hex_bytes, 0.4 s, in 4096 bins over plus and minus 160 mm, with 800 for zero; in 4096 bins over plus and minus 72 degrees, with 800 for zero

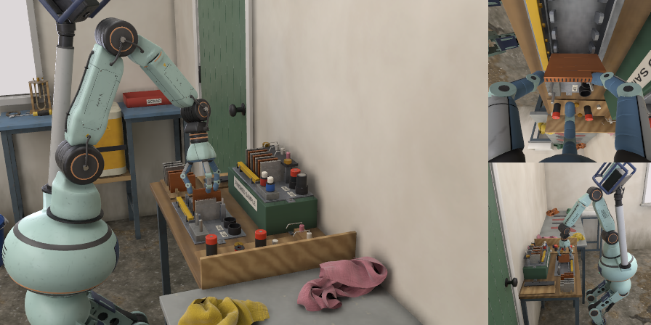R -135 672 1689, 11 96 -28, 98 -15 -15, 68, tips 0 -49 146, 38 22 147, -28 17 145. Base. Camera 782, 0 33 94, 100 1 0

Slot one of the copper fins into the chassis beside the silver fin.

81F7FE87D800800800A0B800800800800800800800800800800800800
